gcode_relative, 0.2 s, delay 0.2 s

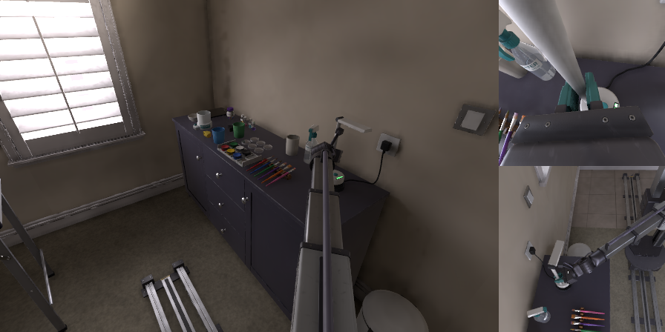R 608 -731 148, 31 -84 -44, -94 -34 0, 16. Camera 30 119 663, 71 -49 -52, -57 -82 0

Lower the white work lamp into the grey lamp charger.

G91 G1 X-0.3 Y-0.1 Z-1.9 A0.0 B0.0 C0.0 S0.3
